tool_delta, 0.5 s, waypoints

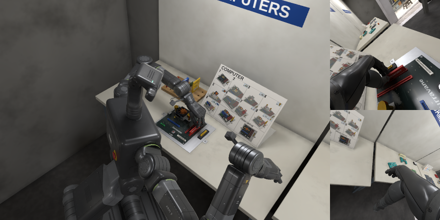R 316 776 472, 0 100 0, 93 0 37, 96, tips 15 -12 123, 21 106 124, 4 106 125, -13 107 122, -28 104 102. L 187 1059 987, 12 99 -11, -71 16 69, 0, tips 14 -40 124, 23 -54 125, 6 -54 125, -10 -43 56, -22 -42 51. Base. Camera 1110, 0 69 72, 100 -1 0

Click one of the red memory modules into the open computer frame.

R500499500500500500500 L501506513499500500500t507455470i494525486m499525484r500500500l501501501 B500500500
